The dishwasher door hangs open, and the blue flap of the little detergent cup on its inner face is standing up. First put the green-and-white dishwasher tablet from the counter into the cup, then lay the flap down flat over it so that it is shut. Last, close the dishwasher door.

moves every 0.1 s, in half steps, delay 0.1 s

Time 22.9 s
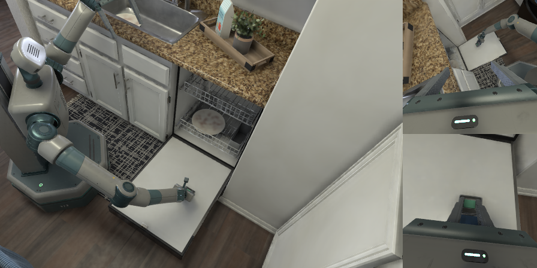C552 R535894439528582550587500451036e452789380 L442672520546585476430518431128e385677589

hold
R500504500500500500504
hold
hold
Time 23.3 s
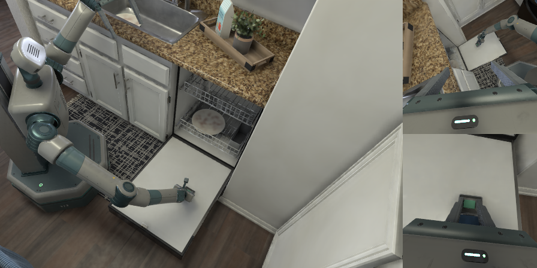C552 R535895439528582550587500451040e451790381 L442672520546585476430518431128e385677589

R500496500
R500488500
R499472498
R497458497
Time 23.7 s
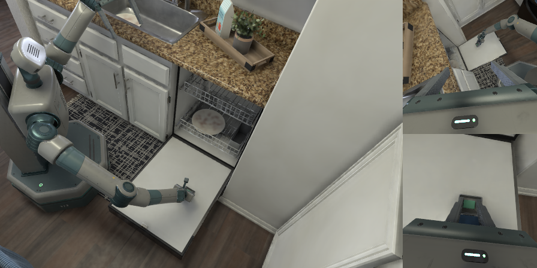C552 R535893439528582550587500451040e452789380 L442672520546585476430518431128e385677589

R494438492
R491424484
R488418481
R487424480
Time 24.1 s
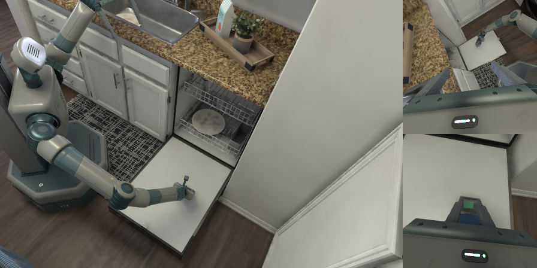C552 R534882437529582550587500451040e452780373 L442672520546585476430518431128e385677589

R488438483e496446465
R490456487
R494474492
hold
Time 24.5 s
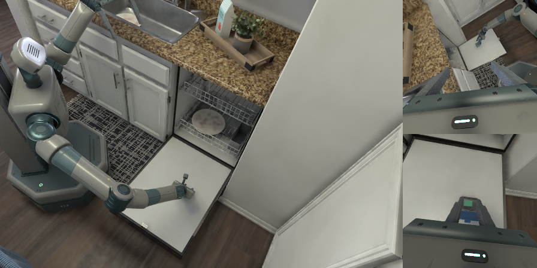C552 R533874434528582550587500451040e451772368 L442672520546585476430518431128e385678589

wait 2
R498502501
hold
R496500495
R492494486503502497500
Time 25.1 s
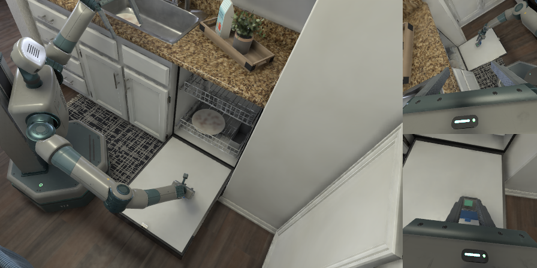C552 R532873434528582550587500451040e451772367 L442672520546585476430518431128e385677589

R482488468507504491500
R471482447512508482500
R461486434517510478500
R458496429519512474500
